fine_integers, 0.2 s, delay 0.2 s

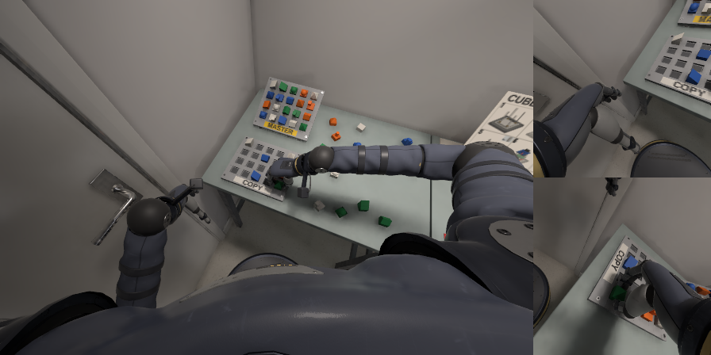R 415 -108 31, 0 1 -100, 53 85 1, 23, tips 15 27 124, 24 65 125, 6 65 125, -10 43 56, -22 42 51. L 355 154 93, -5 -32 -94, -91 -37 17, 96, tips 15 12 123, 21 -106 124, 4 -106 125, -13 -107 122, -28 -104 102. Base. Camera 114 -11 653, 47 -8 -88, -17 -99 0
41495,-10835,3129,-8575,-30151,-154,2309,1467,2724,12399,2396,6530,12535,622,6535,12505,-1000,4326,5562,-2196,4194,5084,35500,15374,9275,23655,-15582,2020,9600,1503,1200,12308,2111,-10567,12423,397,-10621,12529,-1256,-10689,12155,-2816,-10437,10222,0,0,0

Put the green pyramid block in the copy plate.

41531,-10721,2636,-8565,-30157,-159,2242,1467,2614,12400,2393,6634,12532,629,6636,12507,-1012,4354,5548,-2159,4193,5079,35503,15386,9270,23655,-15582,2021,9600,1501,1199,12308,2112,-10567,12423,397,-10621,12530,-1256,-10690,12154,-2816,-10437,10222,-17,-3,-1
